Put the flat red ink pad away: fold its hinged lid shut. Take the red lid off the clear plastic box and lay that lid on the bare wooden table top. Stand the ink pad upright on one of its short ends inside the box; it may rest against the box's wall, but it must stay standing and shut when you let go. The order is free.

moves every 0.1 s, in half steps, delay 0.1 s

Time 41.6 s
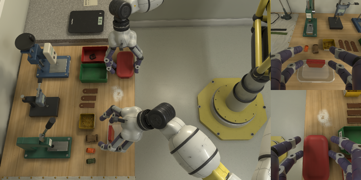C566 R477826427501588453400500498106t529434735i529566734m471558734r471442734e572771534 L461803328428569499499500600096t529560735i529439735m471439734r471560734e606762248

Rm500472494r500529494
Rm500473494r500527494
Rm500474495r500526495
Rm500476496r500524496
Rm500477496r500523496
Rm500479497r500522496
Rm500480497r500520497
Rm500481497r500519497
Rm500482498r500518498
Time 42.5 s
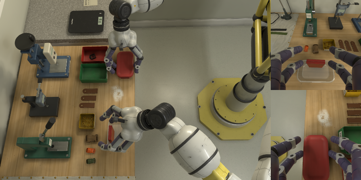C566 R477826427501588453400500498106t529434735i529566734m471559734r471441734e572771534 L461803328428569499499500600096t529560735i529439735m471439734r471560734e606762248

Rm500484498r500516498
Rm500485498r500515498
Rm500486499r500514499
Rm500488499r500512499
Rm500489499r500511499
Rm500490499r500510499
Rm500492499r500509499
Rm500493499r500507499
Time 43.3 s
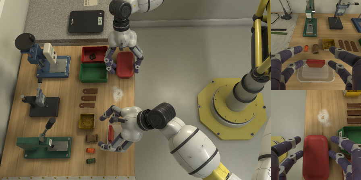C566 R477826427501588453400500498106t529434735i529566734m471559734r471441734e572771534 L461803328428569499499500600096t529560735i529439735m471439734r471560734e606762248

Rm500494500r500506500
Rm500495500r500505500
Rm500496500r500504500
Rm500497500r500503500
Rm500499500r500501500
Rm500499500r500500499
Rm500501500r500500499
Rm500502500r500499500
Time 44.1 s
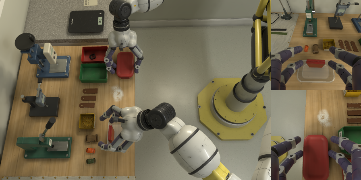C566 R477826427501588453400500498106t529434735i529566734m471560734r471439734e572771534 L461803328428569499499500600096t529560735i529439735m471439734r471560734e606762248

Rm500503500r500498500
Rm500503500r500497500
Rm500504500r500496500
hold
hold
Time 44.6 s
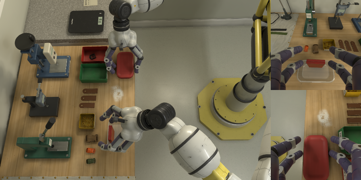C566 R477826427501588453400500498106t529434735i529566734m471565734r471435734e572771534 L461803328428569499499500600096t529560735i529439735m471439734r471560734e606762248

R500476500 L515482500t500510500i500490500m500490500r500510500
R503452503 L532462500
R513422512 L551436501i500493500
R522410520 L562422501
R526404528 L566420501
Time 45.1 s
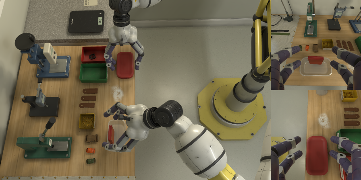C566 R479812429501588452400500499106t529434735i529566734m471565734r471435734e572764536 L470792328427569499499500600114t529570735i529430735m471430734r471570734e610761245

R529406529 L565422500e523482490
R523422522 L552438499e517480494
R516448515 L536458502
R508476507 L517480500
L506494500
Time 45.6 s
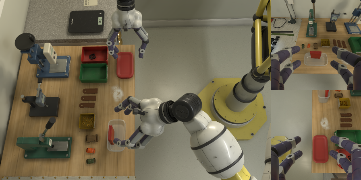C566 R485795434500588453400500499106t529434735i529566734m471565734r471435734e574755542 L482777328427569499499500600114t529570735i529430735m471430734r471570734e615757243

L500500500
hold
hold
hold
hold
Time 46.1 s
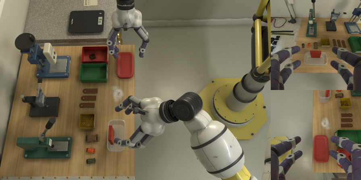C566 R485795434501588452400500498106t529434735i529566734m471565734r471435734e574755542 L482777328428569499499500600114t529570735i529430735m471430734r471570734e615757243

hold
hold
hold
hold
hold
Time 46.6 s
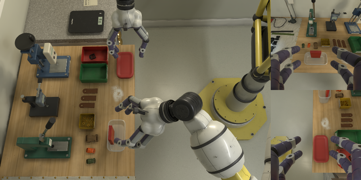C566 R485795434501588453400500498106t529434735i529566734m471565734r471435734e574755542 L482777328428569499499500600114t529570735i529430735m471430734r471570734e615757244

done
